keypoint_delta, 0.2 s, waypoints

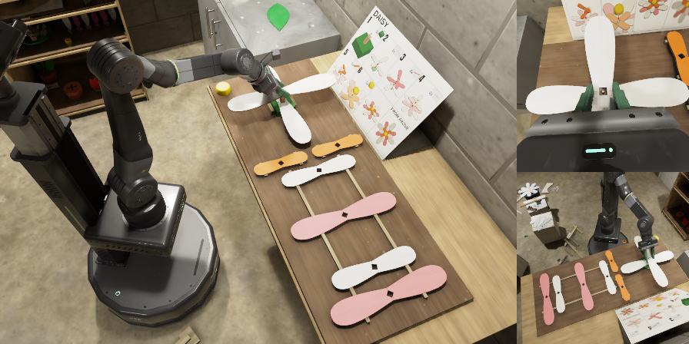R 87 952 977, 64 73 25, 36 0 -93, 35. Base. Camera 1873, 0 83 56, 100 -1 0

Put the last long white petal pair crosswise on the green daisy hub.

R500505499512500469486501534 B501500500
